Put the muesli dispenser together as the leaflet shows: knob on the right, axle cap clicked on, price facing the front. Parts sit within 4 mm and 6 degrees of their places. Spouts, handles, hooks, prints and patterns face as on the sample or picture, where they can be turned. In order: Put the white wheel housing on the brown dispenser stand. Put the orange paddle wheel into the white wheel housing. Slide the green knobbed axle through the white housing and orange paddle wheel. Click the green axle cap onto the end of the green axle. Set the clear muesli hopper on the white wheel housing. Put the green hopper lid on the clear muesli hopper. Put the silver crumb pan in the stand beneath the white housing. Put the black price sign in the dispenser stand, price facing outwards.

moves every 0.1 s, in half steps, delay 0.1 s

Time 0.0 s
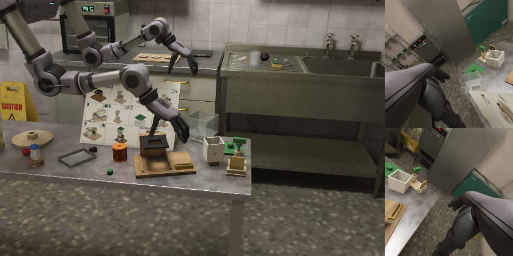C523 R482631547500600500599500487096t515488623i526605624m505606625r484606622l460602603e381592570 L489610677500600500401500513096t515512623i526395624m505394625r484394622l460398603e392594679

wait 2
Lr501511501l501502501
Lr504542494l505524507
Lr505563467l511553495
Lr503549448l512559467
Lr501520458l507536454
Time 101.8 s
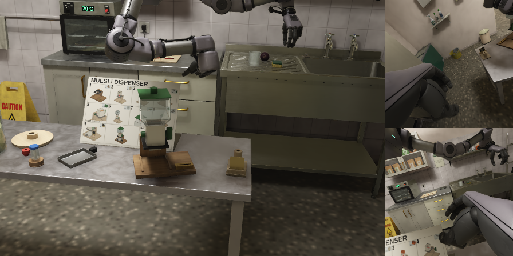C523 R497600643437559551553484583038t515520624i523574625m505573625r489540566l473538560e439563576 L615583718499600498480502598039t515480624i523426625m505426625r489460566l473462560e535541738

R418538501489472478500
R418540501489470478500
R419540499491470479500
R419540499492468481500
R422540500492468481500
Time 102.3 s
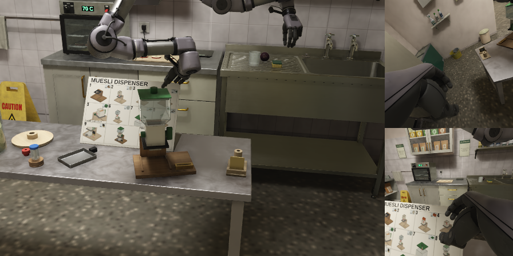C523 R472614641442577526522484596038t515520624i523574625m505573625r489540566l473538560e423562583 L615583718499600498480502598039t515480624i523426625m505426625r489460566l473462560e535541738

R421540498492468481500
R422542497493468482500
R421544495494466484500
R418546495494466484500
R417546493494466484500
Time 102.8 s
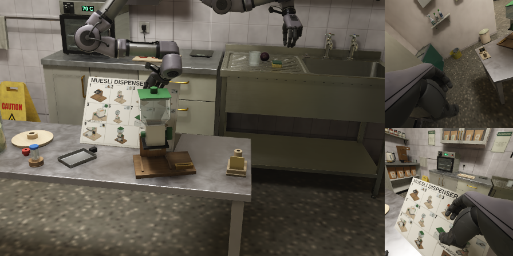C523 R450626639452588505489488599038t515520624i523574625m505573625r489540566l473538560e405563605 L615583718499600498480502598039t515480624i523426625m505426625r489460566l473462560e535541738

R417548491496466485500
R417550488497464484500
R415554485499464486500
R412558482499464486500
R413562479501464486500
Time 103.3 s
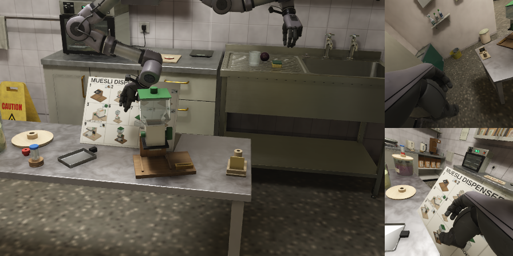C523 R428640635466593491458493590038t515520624i523574625m505573625r489540566l473538560e393556628 L615583718499600498480502598039t515480624i523426625m505426625r489460566l473462560e535541738

R413564476501466486500
R417568472501468486500
R422570471503470487500
R433570472502472490500
R444568473502476493500
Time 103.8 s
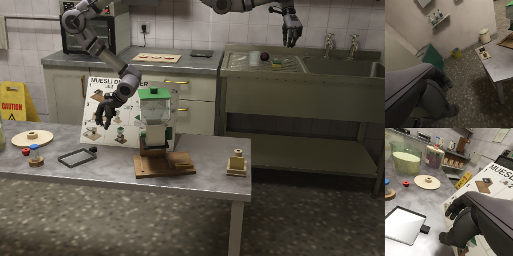C523 R406658627481597485432498573038t515520624i523574625m505573625r489540566l473538560e388550633 L615583718499600498480502598039t515480624i523426625m505426625r489460566l473462560e535541738

R463556481502484496500
R481540487502492496500
R493522495500496497500
hold
R501500502
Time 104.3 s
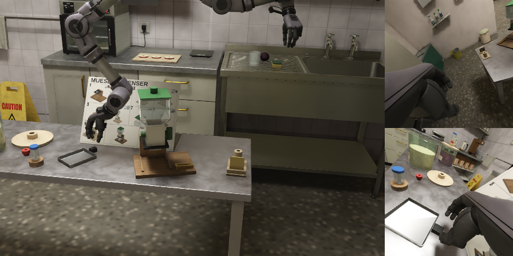C523 R399670623486598485424499565038t515520624i523574625m505573625r489540566l473538560e391554631 L615583718499600498480502598039t515480624i523426625m505426625r489460566l473462560e535541738

hold
hold
hold
R502500499
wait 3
R497520497
R495538497500498500500
